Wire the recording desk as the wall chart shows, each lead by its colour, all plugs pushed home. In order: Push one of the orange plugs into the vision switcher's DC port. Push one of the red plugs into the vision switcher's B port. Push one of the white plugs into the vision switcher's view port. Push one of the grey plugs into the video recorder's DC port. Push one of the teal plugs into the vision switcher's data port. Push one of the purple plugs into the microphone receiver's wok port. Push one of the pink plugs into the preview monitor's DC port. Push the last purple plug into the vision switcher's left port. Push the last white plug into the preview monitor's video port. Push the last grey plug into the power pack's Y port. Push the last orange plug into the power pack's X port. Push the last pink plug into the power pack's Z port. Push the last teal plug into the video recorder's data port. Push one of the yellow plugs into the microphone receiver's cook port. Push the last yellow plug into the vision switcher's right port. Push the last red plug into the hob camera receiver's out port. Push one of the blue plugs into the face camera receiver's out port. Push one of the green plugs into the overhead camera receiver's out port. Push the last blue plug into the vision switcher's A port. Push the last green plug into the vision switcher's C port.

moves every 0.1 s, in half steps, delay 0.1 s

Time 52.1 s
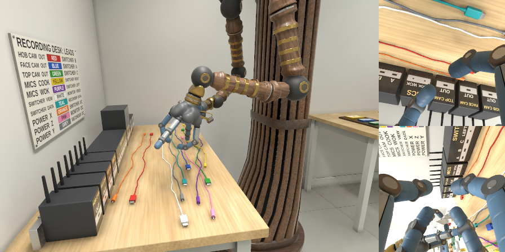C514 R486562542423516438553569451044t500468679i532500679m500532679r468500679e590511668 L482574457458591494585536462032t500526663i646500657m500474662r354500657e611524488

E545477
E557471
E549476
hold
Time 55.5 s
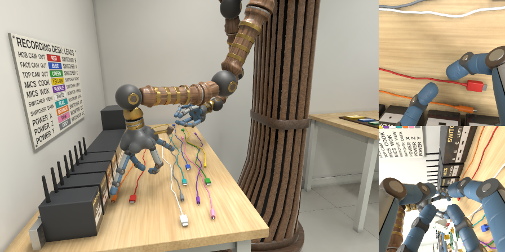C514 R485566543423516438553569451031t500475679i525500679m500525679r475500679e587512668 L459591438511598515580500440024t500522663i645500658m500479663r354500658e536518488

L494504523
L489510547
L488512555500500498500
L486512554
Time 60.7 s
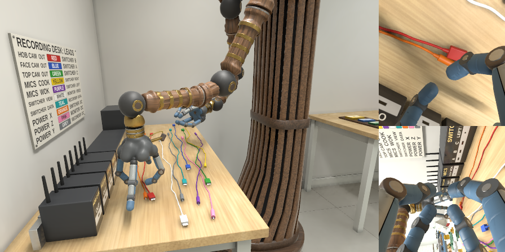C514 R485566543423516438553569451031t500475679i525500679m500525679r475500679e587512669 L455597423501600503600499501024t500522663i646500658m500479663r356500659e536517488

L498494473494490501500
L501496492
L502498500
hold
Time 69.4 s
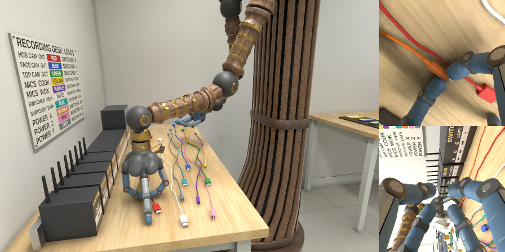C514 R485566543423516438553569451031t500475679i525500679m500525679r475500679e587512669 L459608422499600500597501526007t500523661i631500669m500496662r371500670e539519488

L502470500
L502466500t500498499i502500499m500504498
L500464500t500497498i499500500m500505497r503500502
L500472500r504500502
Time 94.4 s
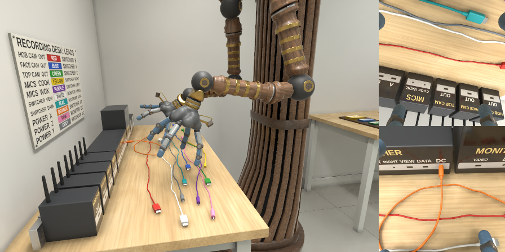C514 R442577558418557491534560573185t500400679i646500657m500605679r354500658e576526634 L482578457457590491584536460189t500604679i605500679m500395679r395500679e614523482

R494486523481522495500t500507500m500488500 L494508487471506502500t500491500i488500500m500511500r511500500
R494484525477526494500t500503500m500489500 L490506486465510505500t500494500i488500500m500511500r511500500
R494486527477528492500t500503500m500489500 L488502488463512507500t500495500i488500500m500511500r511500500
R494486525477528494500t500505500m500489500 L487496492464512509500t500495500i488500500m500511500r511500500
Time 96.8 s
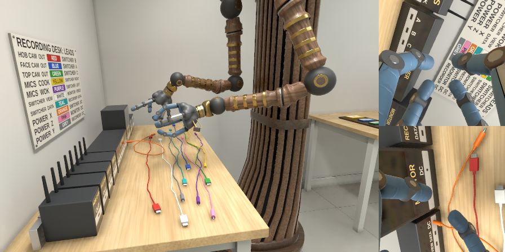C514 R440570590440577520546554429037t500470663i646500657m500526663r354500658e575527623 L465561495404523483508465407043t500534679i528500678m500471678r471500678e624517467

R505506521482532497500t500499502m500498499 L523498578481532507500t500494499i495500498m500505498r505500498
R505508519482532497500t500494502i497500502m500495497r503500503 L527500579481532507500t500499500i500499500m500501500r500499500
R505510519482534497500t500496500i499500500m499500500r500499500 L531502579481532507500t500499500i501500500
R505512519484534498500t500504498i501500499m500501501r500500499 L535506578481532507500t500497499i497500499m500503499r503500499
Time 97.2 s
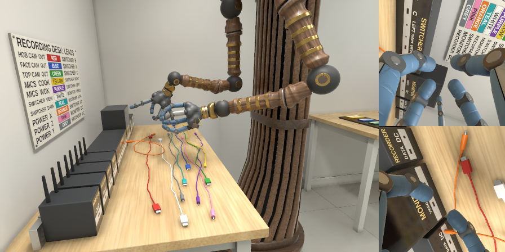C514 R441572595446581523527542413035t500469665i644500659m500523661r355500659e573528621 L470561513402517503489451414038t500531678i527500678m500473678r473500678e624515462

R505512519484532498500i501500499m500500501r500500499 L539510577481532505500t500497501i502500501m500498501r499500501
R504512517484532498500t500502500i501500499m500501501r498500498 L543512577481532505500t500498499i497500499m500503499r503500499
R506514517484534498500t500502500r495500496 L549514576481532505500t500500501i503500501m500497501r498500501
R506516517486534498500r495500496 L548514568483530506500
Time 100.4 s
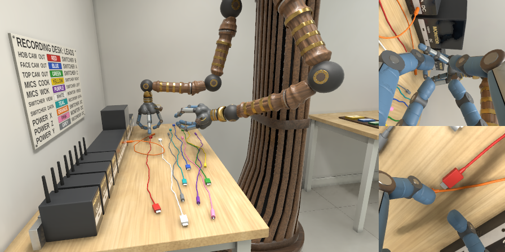C514 R433597607500600499401500486031t500475663i646500657m500525663r356500659e538525609 L486566541408515537463431438038t500529679i529500679m500471679r472500679e619512449

R507538483502506502500
R505542482500506502500
R503538490
R502528498
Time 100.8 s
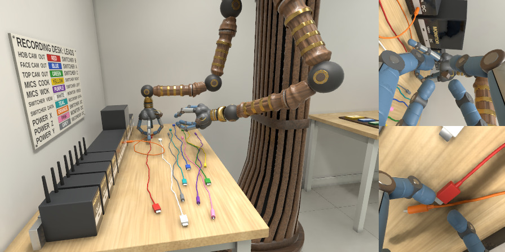C514 R434607604500600500400500490031t500475663i646500657m500525663r356500659e538525608 L486566541408515537463431438038t500529679i529500679m500471679r472500679e619512449

R502520502
R502514502
R504508501
R504506501
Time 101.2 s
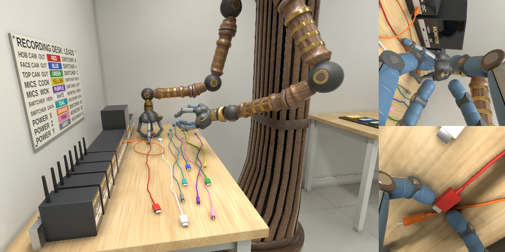C514 R434610604499600500401499490030t500475663i646500657m500524661r356500659e537524608 L486566541408515537463431438038t500529679i529500679m500471679r472500679e619512449

Rm500502502
Rt500503500m500500502r498500498
Rt500505500m500498502
Rt500505500
Rt500505500m500503502
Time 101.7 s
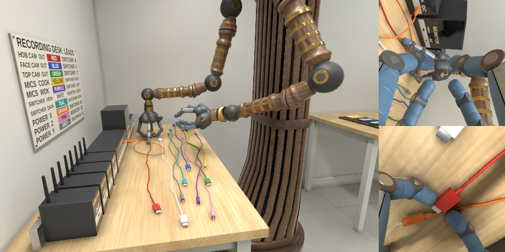C514 R434610603499600500401499490026t500477663i646500657m500523661r356500660e537524608 L486566541408515537463431438038t500529679i529500679m500471679r472500679e619512449

Rt500505500
Rt500500499m500501501
Rt500501498i497500503m500497500r499500499
Rt500502498i494500505m500494499r504500503
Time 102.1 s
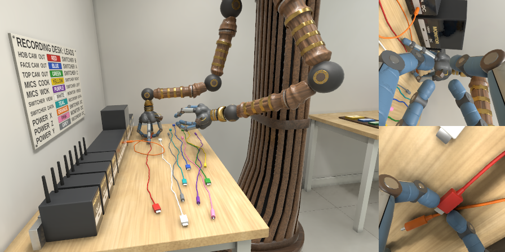C514 R434610604499600500401499490022t500482663i646500657m500524661r357500660e538524608 L486566541408515537463431438038t500529679i529500679m500471679r472500679e619512449

Ri492500506r508500506
Ri492500506r508500506
Ri492500506r507500505
Rt500502499i492500506r506500504
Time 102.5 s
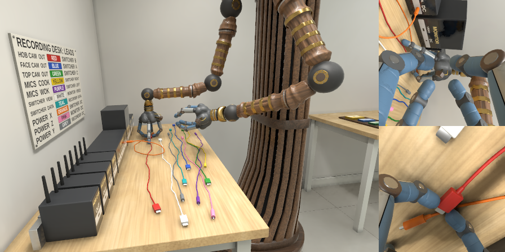C514 R434610604499600500400499490019t500483661i640500662m500521660r364500666e537524608 L486566541408515537463431438038t500529679i529500679m500471679r472500679e619512449

Rm500496499r505500504
Ri492500506
Rr505500503
Rt500503498m500496498
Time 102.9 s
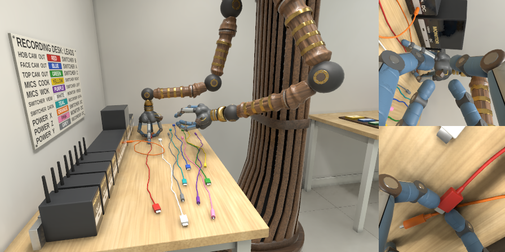C514 R434610604499600501400499490018t500483662i639500663m500520661r366500667e537524608 L486566541408515537463431438038t500529679i529500679m500471679r472500679e619512449

hold
R506500501
R504494501498500500500
R504488501i492500505
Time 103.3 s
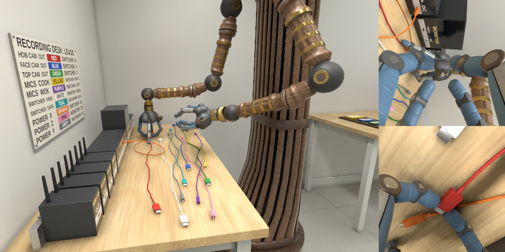C514 R434609604499600501400499490018t500483662i638500664m499520661r369500669e538524608 L486566541408515537463431438038t500529679i529500679m500471679r472500679e619512449

R504482501i492500505
R502474500i492500505
R502468500i492500505
R502464500i492500505
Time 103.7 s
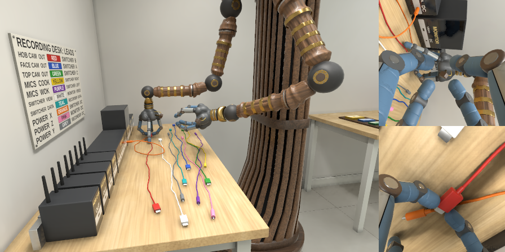C514 R434605604499600500400499490018t500483662i629500670m500520661r377500674e538525608 L486566541408515537463431438038t500529679i529500679m500471679r472500679e619512449

R502468500i491500504
R502480500i492500504
hold
hold
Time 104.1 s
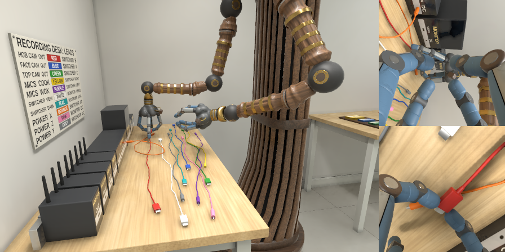C514 R434599604499600500400499490018t500483662i618500676m500520661r377500675e539525608 L486566541408515537463431438038t500529679i529500679m500471679r472500679e619512449

hold
R507490493499494506500t500504498m500495497
R515480484496486512500t500505497m500493496r494500496
R520474477493480519500
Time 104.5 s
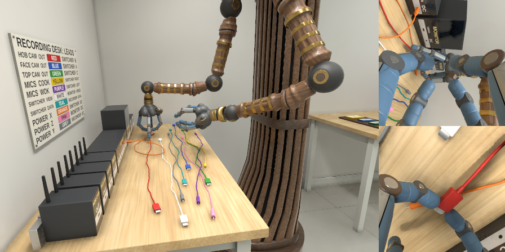C514 R435598602497600500401497487017t500483662i616500677m499520661r377500675e543526609 L486566541408515537463431438038t500529679i529500679m500471679r472500679e619512449

R523472471492476523500t500505497m501492496
R523470469492476525500
R523470469490476525500
R523472469488474525500t500506496
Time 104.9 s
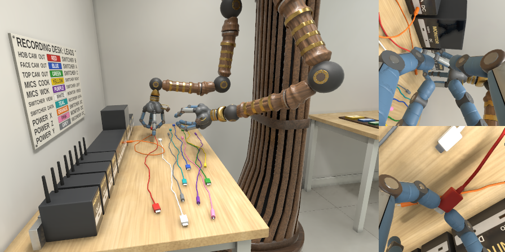C514 R438592597482598494406481473017t500483662i616500677m500519661r376500674e554528613 L486566541408515537463431438038t500529679i529500679m500471679r472500679e619512449

R523474469486474524500
R523476471485474522500
R523476471485476522500
R521476471483476522500
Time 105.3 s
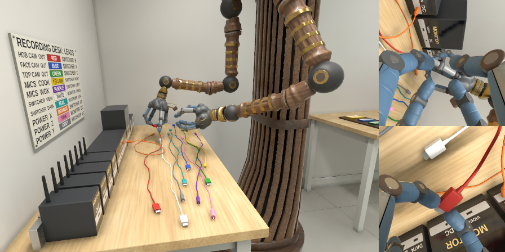C514 R442586589468593480418463458016t500483662i616500677m500519661r376500674e568528618 L486566541408515537463431438038t500529679i529500679m500471679r472500679e619512449

R523478471481474521500
R523478471481474521500e543494527
R523480471481476519500
R521480471479476517500
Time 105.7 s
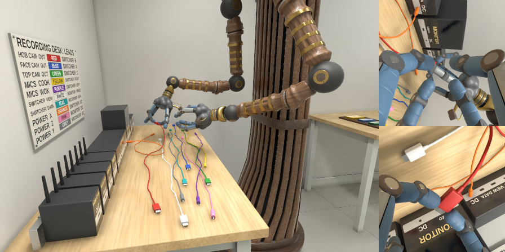C514 R447581582460583462434445449016t500483662i616500677m500519661r376500674e578527622 L486566541408515537463431438038t500529679i529500679m500471679r472500679e619512449

R520482473477476517500
R520484473475476517500
R521486471475476517500m499492495
R521486471476474515500
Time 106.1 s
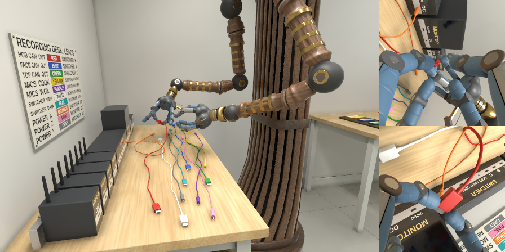C514 R451576574459568440454427449016t500483662i616500677m500519661r376500674e584526626 L486566541408515537463431438038t500529679i529500679m500471679r472500679e619512450

R521486471476474513500
R521486471474476510500
R521488469474476510500
R519490468472476510500
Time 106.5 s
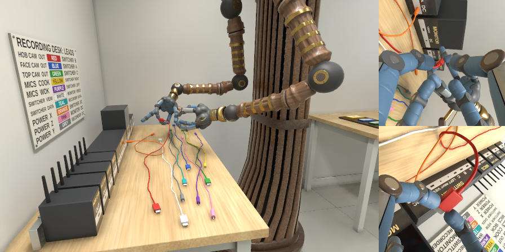C514 R455573567465554424468417455016t500483662i616500677m499519661r376500674e583526626 L486566541408515537463431438038t500529679i529500679m500471679r472500679e619512450

R519490468473476508500
R519492468473476506500
R521494469473474504500
R519494468473474504500
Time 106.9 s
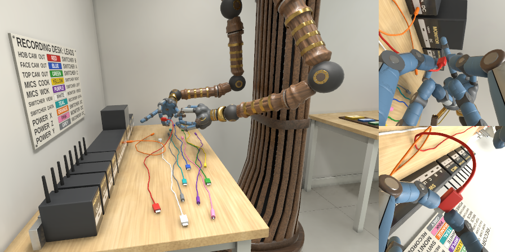C514 R459571560477536409481407468016t500483662i616500677m499519661r376500674e578527624 L486566541408515537463431438038t500529679i529500679m500471679r472500679e619512450

R519494468473476502500
R519496466472476500500
R519498466472476500500
R519498466474476498500
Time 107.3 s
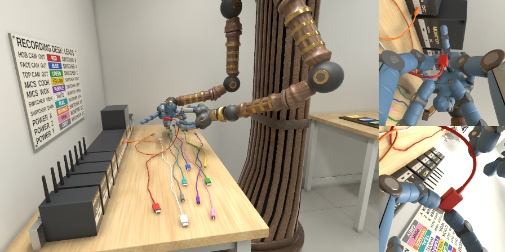C514 R464569552494515401487402486016t500483662i616500677m499519661r376500674e568528620 L486566541408515537463431438038t500529679i529500679m500471679r472500679e619512450

R519500466474476496500
R514500472478480497500
R511500481486486498500m502492495 Lm499500500
R507498491
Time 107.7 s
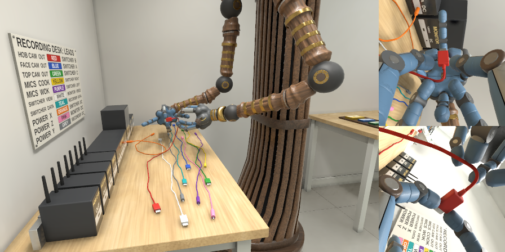C514 R468569545511494401486401504016t500484662i616500677m498519661r376500674e553527613 L486566541408516537463431438038t500529679i529500679m501471679r472500679e619512449

hold
hold
Lm499501500
hold
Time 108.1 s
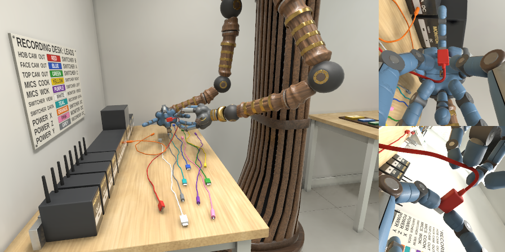C514 R469568544513493401485401505016t500484662i616500677m498519661r376500674e553527613 L486566541408515537463431438038t500529679i529500679m500471679r472500679e619512449

hold
Lm499501500
hold
R504500501498500502500 L495498503500502500500
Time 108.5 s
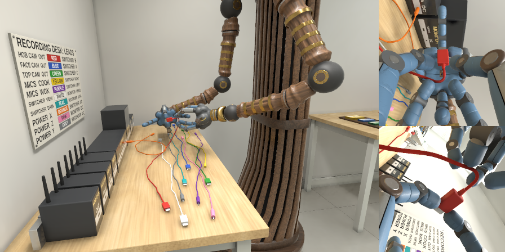C514 R468568544513494401485401504016t500484662i616500677m498519661r376500674e553527613 L486566541408515537463431438038t500529679i529500679m500471679r472500679e619512449

R502498500491500505500m503492495 L481498507500504500500
R500498500491500507500 L468500511500504500500
L464502513
R504500503498500502500 L465500515t500498499i499500500m500503499r501500500
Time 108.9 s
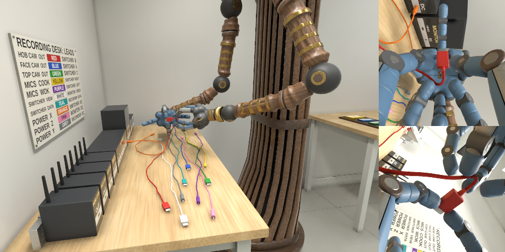C514 R468568544513490401488401509016t500484662i616500677m498519661r376500674e551527613 L482566542409516539462431439038t500529679i529500679m500471679r472500679e616514451

L469502516500500500500t500495498i494500498m501508497r506500498
L476502511t500499499i499500499m501502499r501500499
L487500504t500497499i495500498m501506498r505500498
Lt500495498i493500497m501508497r507500497
